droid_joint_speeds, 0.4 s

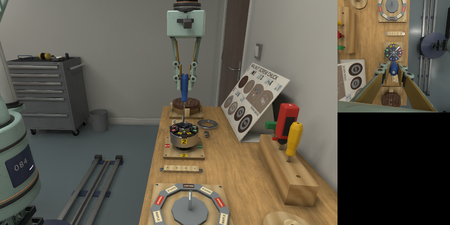R joints -9 28 102 0 51 107, 755 110 241, 0 0 -100, -99 14 0, 25. Torso joints 153. Camera 731 -645 432, -4 93 -38, 100 5 0

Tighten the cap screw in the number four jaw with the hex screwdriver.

[0.00, 0.01, 0.01, 0.00, -0.03, -0.53, 1.00, 0.000]
